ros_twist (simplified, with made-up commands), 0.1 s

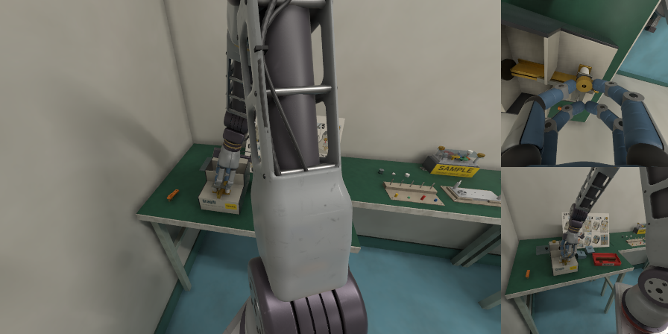R 684 -216 929, 20 21 -96, -74 68 0, 22, tips 18 -19 147, 18 19 147, -18 7 143, -18 -8 143. Base. Head -50 37. Camera 270 123 1388, 51 -62 -60, -77 -64 0

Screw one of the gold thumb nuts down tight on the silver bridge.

twist: {linear: {x: -0.029, y: 0.003, z: 0.008}, angular: {x: 0.00, y: 0.00, z: 2.03}}
gripper: {position: 0.023}
thumb: {thumb_x: 0.000, thumb_y: 0.000, thumb_z: 0.000}
index: {index_x: 0.000, index_y: 0.015, index_z: 0.004}
middle: {middle_x: 0.000, middle_y: 0.000, middle_z: 0.000}
ring: {ring_x: 0.000, ring_y: -0.011, ring_z: 0.003}
cmd_vel: {linear: {x: 0.000, y: 0.000}, angular: {z: 0.00}}
head: {pan: 0.00, tilt: 0.00}
